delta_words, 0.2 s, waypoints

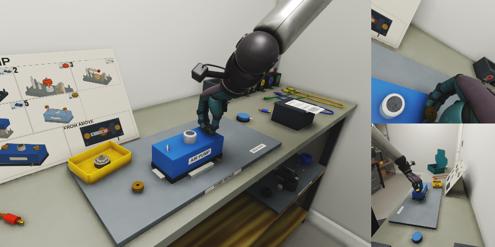R 75 273 532, -1 100 -1, -39 0 92, 18, tips 15 30 125, 24 62 125, 7 64 125, -10 42 61, -21 40 55. Camera 369, 2 45 90, 100 -5 0

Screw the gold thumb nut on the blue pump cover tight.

R right 2 tipaway 1 cw 13 close 15t500506498i499499500m500497500r500500500l500500500
